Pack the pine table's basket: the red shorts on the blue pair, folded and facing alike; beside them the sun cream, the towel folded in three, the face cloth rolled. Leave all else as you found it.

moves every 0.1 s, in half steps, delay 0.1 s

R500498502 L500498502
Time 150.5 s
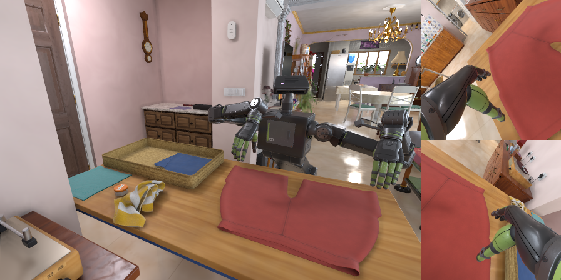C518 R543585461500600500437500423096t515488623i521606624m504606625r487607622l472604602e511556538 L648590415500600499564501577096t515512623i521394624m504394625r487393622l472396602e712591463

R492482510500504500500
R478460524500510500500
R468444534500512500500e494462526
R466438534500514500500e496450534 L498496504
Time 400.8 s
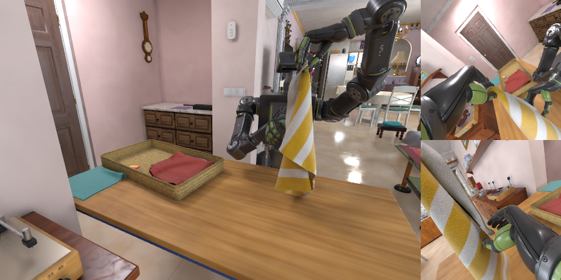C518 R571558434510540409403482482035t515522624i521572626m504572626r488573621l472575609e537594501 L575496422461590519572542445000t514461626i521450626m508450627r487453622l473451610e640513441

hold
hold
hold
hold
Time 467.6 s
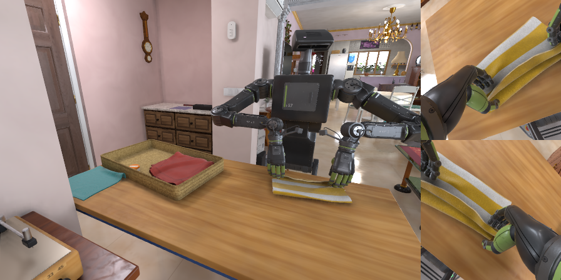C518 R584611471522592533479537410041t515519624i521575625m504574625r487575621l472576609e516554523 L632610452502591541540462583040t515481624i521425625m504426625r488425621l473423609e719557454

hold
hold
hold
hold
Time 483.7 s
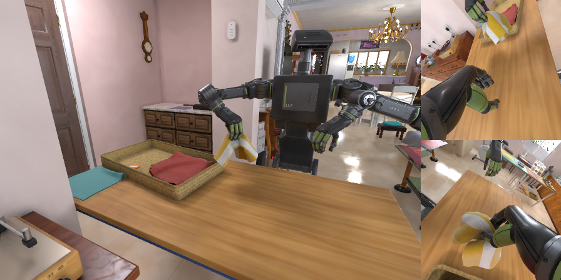C518 R529567470511599510580497440009t526534624i521560626m504556625r487551621l472553609e499532551 L616573445500600500600500504040t515481624i521425625m504426625r488425621l473423609e712546445

hold
Rm501494498 L502498500
R502498500t492522492
Rr500499500l500499500
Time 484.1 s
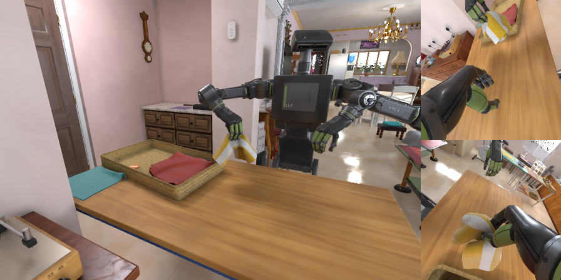C518 R529568470511599510580497440009t526534625i520560627m504555625r487550621l472552609e499532551 L616573445500600500600500504040t515481624i521425625m504426625r488425621l473423609e712546445

Ri500484495
Rt492523492
hold
Ri500483494m500494497r500499500
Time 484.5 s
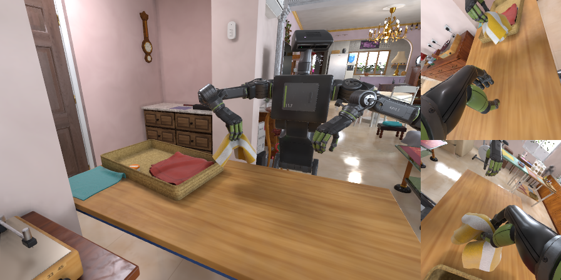C518 R529568470511599510580497440009t526533625i520559627m504555625r487550622l472551609e499532551 L616573445500600500600500504040t515481624i521425625m504426625r488425621l473423609e712546445

Rl500499500
Rt492524491
hold
hold
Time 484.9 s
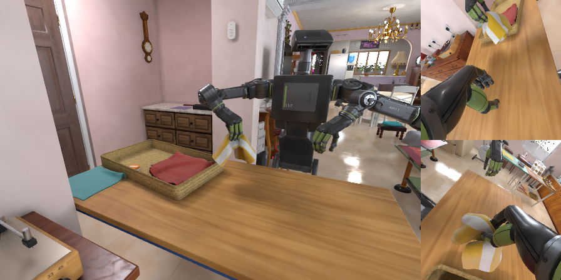C518 R529568470511599510580497440009t525533625i520559627m504555625r487549622l472551609e499532551 L616573445500600500600500504040t515481624i521425625m504426625r488425621l473423609e712546445

hold
hold
hold
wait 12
R506486498500498498500 L506490498500502514500t500513500i500488500m500487500r500488501l500488500
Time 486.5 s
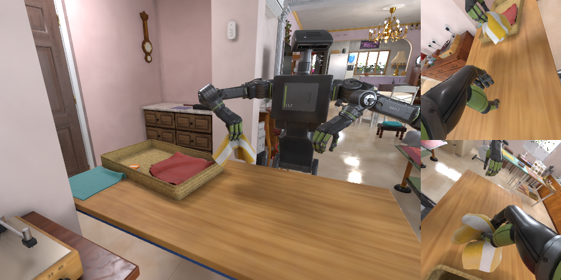C518 R529568470511599510580497440009t525533625i520559627m504555625r487549622l472550609e499532551 L616573445500600500600500504040t515481624i521425625m504426625r488425621l473423609e712546445

R510474494500498494500 L508480494500504526500t500524500i500476500m500480501r500480500l499478496
R514466490500500490500 L510476494500504532500t500524500i500476500m500475500r500478501l499477494
R514468490498500490500 L510476494500504532500t500516500m500481500r500484499
R514468490498500490500 L510478492500504530500t500510499i500495500r500491500l500494497
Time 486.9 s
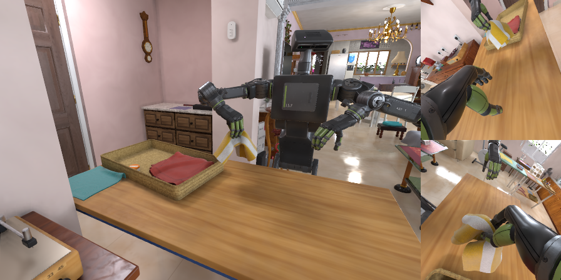C518 R531563468515598510580493440009t525533625i520559627m504555625r487549622l472550609e500532549 L616570444485599500599515502081t515501625i521404626m504407626r488407622l472403606e720545449

R512470490500500490500 L508478492500504530500i500496499r500493499
R512470490500500490500 L506478492500504532500r500496500
R512470490498500490500 L508478494500504532500
R512468492498500490500 L508478494500506530500
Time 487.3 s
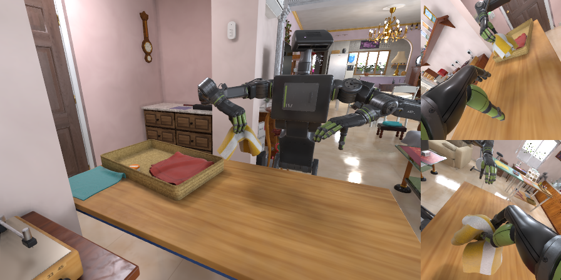C518 R534557466523597509579487440009t525534625i520559627m504555625r487549622l472550609e500531546 L617565442462593501593538499096t515510624i521398625m504396625r488396621l472399604e729542457

R512468492500500490500e502488490 L506478494500506530500
R512470492500500490500e502488488 L506480494500504532500
R512472490498500490500 L506482494500504532500
R514474492498500490500 L502484496502504530500e502528516
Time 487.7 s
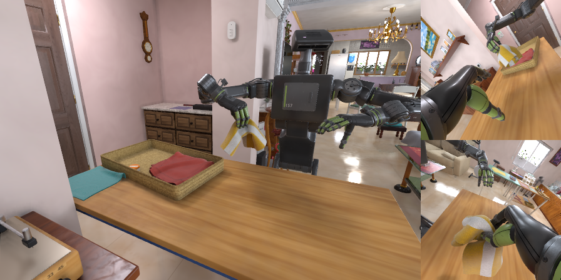C518 R536551463530595508578481440009t525534625i520560627m504555625r487549622l472550609e500529544 L617560440442581503581558496096t515511623i521398625m504396625r488395622l472399604e734541462

R514476492500500488500 L496488498504506530500
R512478492500500488500 L492490500504506530500
R512480492498500488500 L492492500504506530500e472588522
R512480492498502488500 L492490498504506530500e462598526
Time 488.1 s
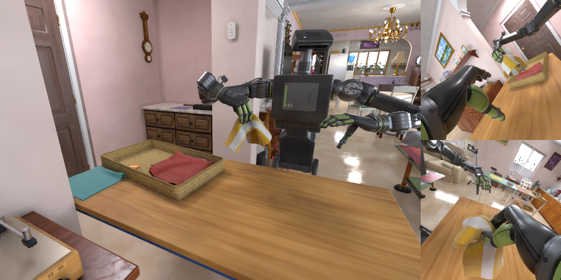C518 R540546461538592508576474440008t526534625i519560627m504555625r487549622l472550609e501529541 L616557439425566508566575495096t515511623i521398625m504396625r488395622l472399604e734551466

R512480492498502488500 L492492498504504530500e456594528
R512478492498500488500 L492492500504504530500e452582526
R514478492500500488500 L492492500504506528500e446576526
R514478492500500488500 L490490500504506528500e436574526
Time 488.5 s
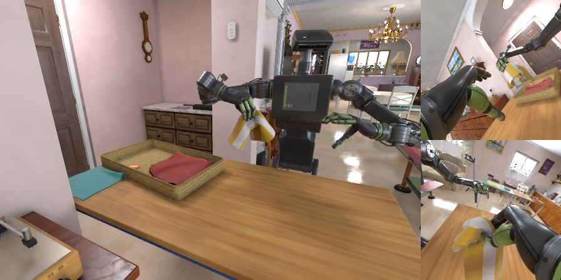C518 R542542459546589507573467440008t526534625i519560627m504555626r487549622l472550609e502530539 L614555438413547512547588496096t515511623i521398625m504396625r488395622l472399604e725571472

R512480492498502488500 L490492500504506530500e430570526
R512480494498502488500 L490492500504506530500e428564526
R514478494498500488500 L490492500504506530500e430552522
R514478492498500486500 L490492500504504530500e428544520
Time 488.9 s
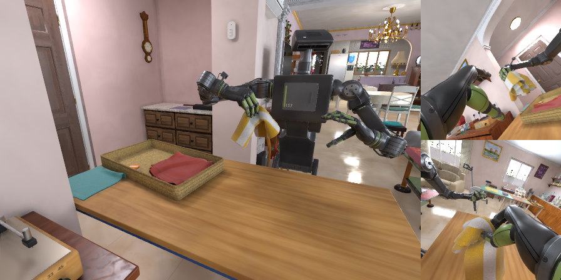C518 R545537456554584506569460439008t525535624i519560627m504555626r487549622l472550609e502530537 L612552438405526518526597497096t515511623i521398625m504396625r488395622l472399604e711586478

R514480492500502486500 L490492498504504528500e424540520
R514480492500502488500 L490490498504506528500e426532516
R512480492498500490500 L490492500504506528500e432526512
R508486496498500492500 L494494500502504518500e456516508
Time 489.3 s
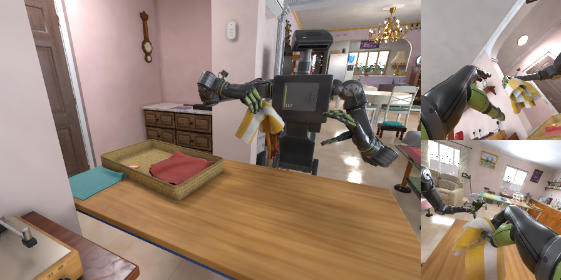C518 R548533454561579505565454439008t525535624i519561627m504556626r487549622l472550609e503531535 L609550437403504522504600500096t515511623i521398625m504396625r488395622l472399604e695594483

hold
hold
hold
hold
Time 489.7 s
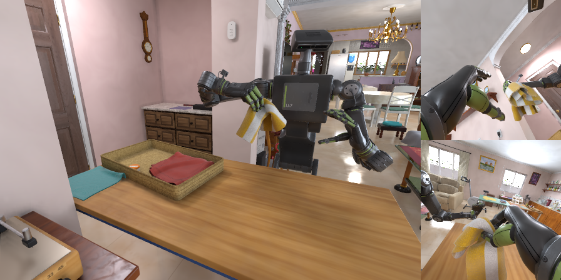C518 R549531453564577505563451439008t526535624i519561627m504556626r487549622l472550609e504532534 L608549437403496524496600501096t515511623i521398625m504396625r488395622l472399604e689596484

hold
hold
hold
hold
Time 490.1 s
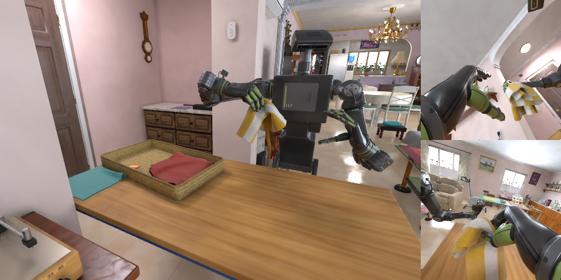C518 R549531453564577505563451439008t525535624i519561627m504556626r487549622l472550609e504532534 L608549437403496524496600501096t515511623i521398625m504396625r488395622l472399604e689596484

hold
hold
hold
hold
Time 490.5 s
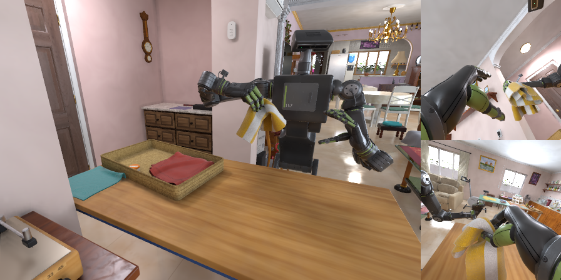C518 R549531453564577505563452439008t526535624i519561627m504556626r487549622l472550609e504532534 L608549437403496524496600501096t515511623i521398625m504396625r488395622l472399604e689596484

hold
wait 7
L482500508496500508500t500501500i500496499m500498500r500498500l500497498
L460500516490502514500
R502498502500500500500 L450500518488504516500t500501500m500498500
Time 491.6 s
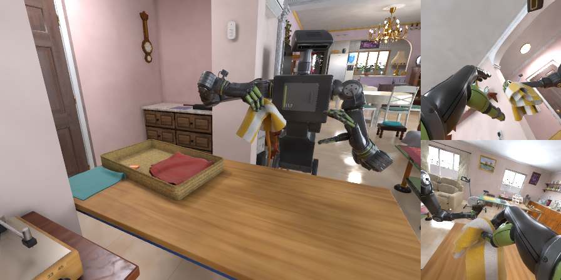C518 R549531453564577505563452439008t526535624i519561627m504556626r487549622l472550609e504532534 L607549437403494524494600500096t515511623i521397625m504396625r488395622l472399604e687597484

L452500516488504516500
L454500516488502516500
R502496502 L456500516488502516500
L456500518488504518500
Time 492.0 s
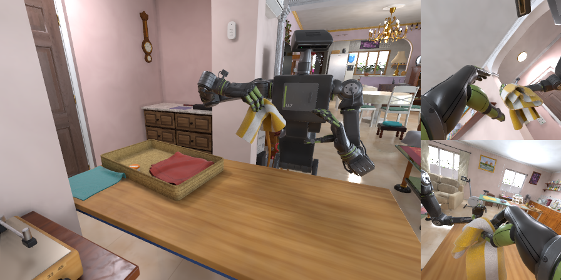C518 R549532453564577505563452439008t525535624i519561627m504556626r487549622l472550609e504532534 L596549441405485527482598491096t515512623i521394624m504394625r488393622l473399604e674598484

L454500516490504518500e448490488
L454498516490502516500
L458500514490502514500
L476500510492502508500
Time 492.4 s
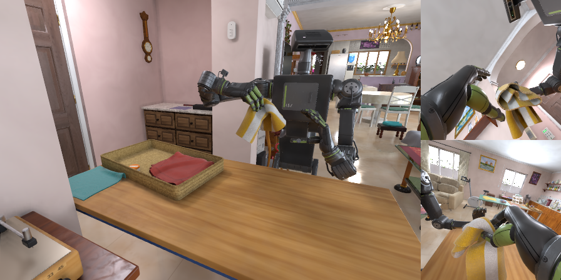C518 R549531453564577505563452439008t525535624i519561627m504556626r487549622l472550609e504531534 L586549444408475531469594484096t515512623i521394624m504394625r488393622l473399604e663596482

hold
L502498502
hold
hold
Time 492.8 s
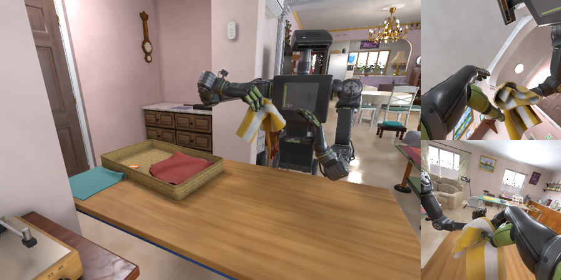C518 R549531454564577505563452439008t525535624i519561627m504556626r487549622l472550609e504532534 L582550446409472532465592481096t515512623i521394624m504394625r488393622l473399604e659595482

hold
hold
hold
hold
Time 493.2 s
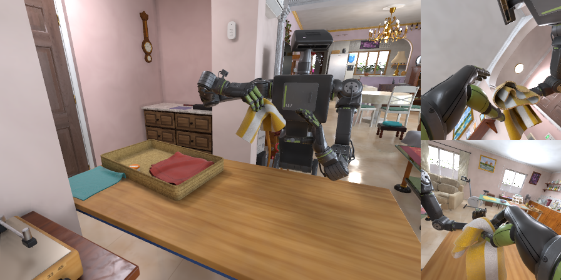C518 R549531454564577505563452439008t525535624i519561627m504556626r487549622l472550609e504532534 L582550446409473532465592481096t515512623i521394624m504394625r488393622l473399604e659595482

hold
hold
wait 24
L486496508502502510500
L468494514506506520500e460488498
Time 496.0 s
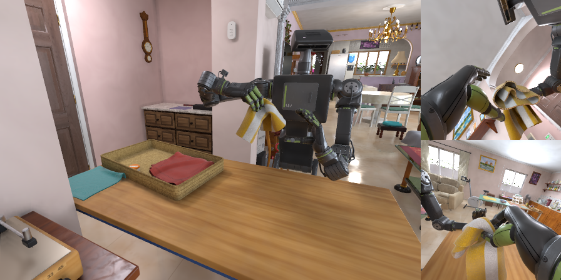C518 R549531454564577505563452439008t525535624i519561627m504556626r487549622l472550609e504532534 L582550446409473532465592481096t515512623i521394624m504394625r488393622l473399604e659595482

L460494516506508524500e458484488
L462494514504506520500e462482484
L466490514502502512500e476486484
L472486514e490488484
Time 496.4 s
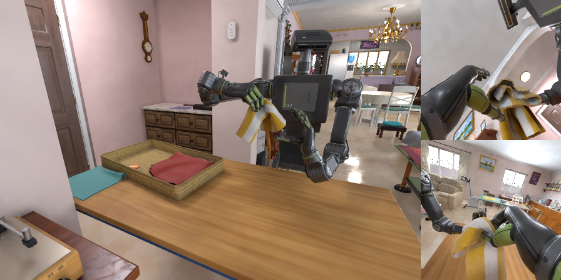C518 R549532454564577505563452439008t525535624i519561627m504556626r487549622l472550609e504532534 L574548449416458535451586487096t515512623i521394624m504394625r488393622l473399604e650592480

L476486512e496490482
L478484510500500500500e496490482
L486490508e496494488
L496496504e498496494
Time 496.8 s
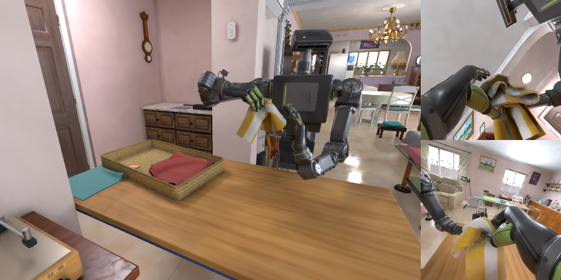C518 R549531454564577505563452439008t526535624i519561627m504556626r487549622l472550609e504531534 L568545451417456535449585487096t515512623i521394624m504394625r488393622l473399604e649590477

hold
hold
hold
hold
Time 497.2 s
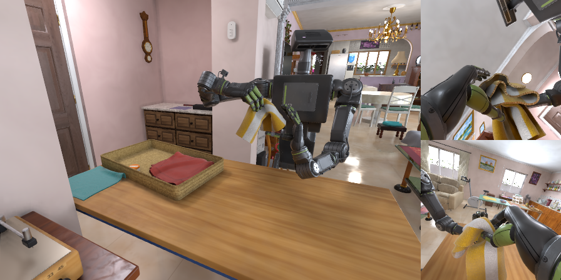C518 R549531454564577505563452439008t526535624i519561627m504556626r487549622l472550609e504531534 L567545451417456535449585487096t515512623i521394624m504394625r488393622l473399604e649590477

L504498502
hold
hold
L504496500
hold
hold
L504498502
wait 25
Lt500491501i500508501m500505500r500505500l499505503
hold
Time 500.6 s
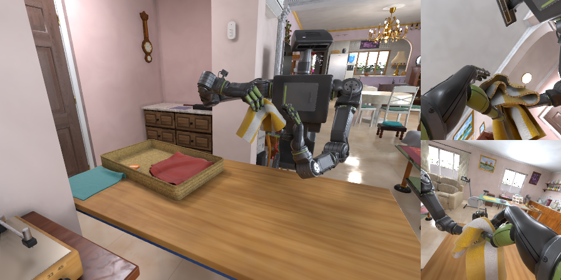C518 R549531454564577505563452439008t526535624i519561627m504556626r487549622l472550609e504531534 L567545452417456535449585487096t515512623i521395624m504394625r488393622l473399604e649590477

Lt500492501i500507501m500505500r500505500l500505503
Lt500494500i500505500m500505500r500505500l500505502
Lt500494500i500505500m500505500r500505500
Lt500495500i500504500m500505500r500505500l500504501
Lt500494500i500505500m500505500r500505500l500508501
